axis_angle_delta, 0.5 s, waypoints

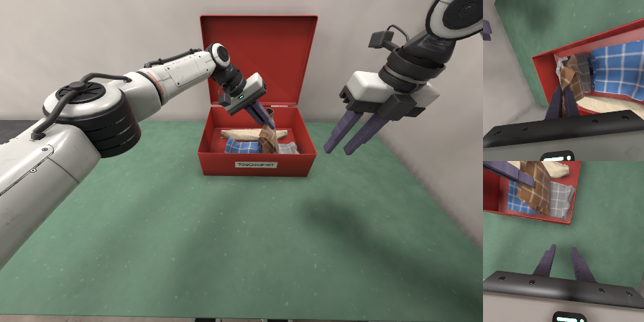R 457 -234 1012, 14 11 -98, 0 -99 -11, 40. L 637 -94 951, 4 -63 -78, 11 78 -62, 7. Base. Head 0 46. Camera 151 0 1281, 70 0 -72, 0 -100 0

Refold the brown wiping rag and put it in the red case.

right position: 0.0 0.0 0.0
left position: 0.0 6.4 -6.6; rotation: 0.99 0.01 0.11 14.6; gripper: 0.5
base: 0.0 0.0 0.0
